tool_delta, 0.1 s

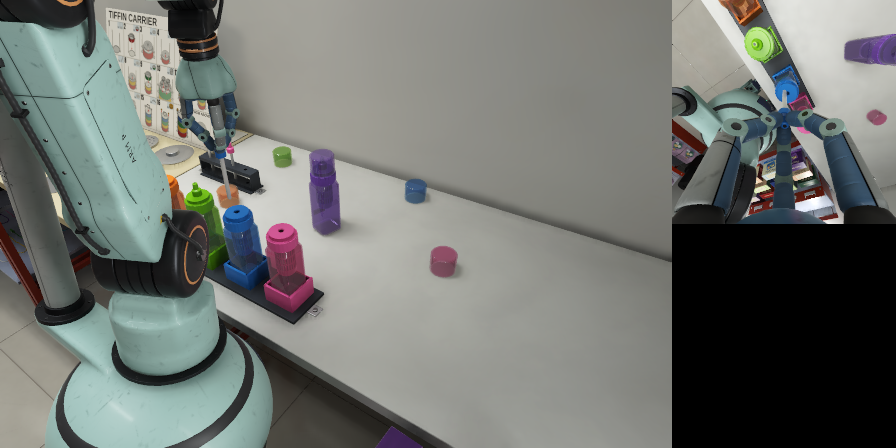R -220 364 747, -1 100 1, 99 1 -10, 5, tips 0 -10 146, 10 5 146, -8 5 146. Base. Camera 671, -3 59 81, 100 5 0

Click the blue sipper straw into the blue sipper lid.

R492509514499499500495t500512494i485491490m516492490
